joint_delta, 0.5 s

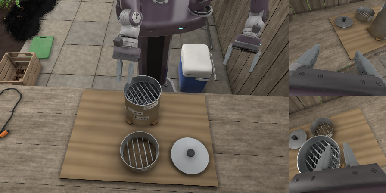R joints 5 -9 43 111 57 -13 135, 480 -271 226, 64 -25 -72, -36 -93 0, 32. L joints 25 6 39 110 99 47 21, 478 206 207, 66 -49 -57, -67 -73 -14, 94. Torso joints 757. Camera 994 -293 826, -57 11 -81, 19 98 1

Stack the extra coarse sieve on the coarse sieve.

R591527751086362692478500 L500499500501500500500500
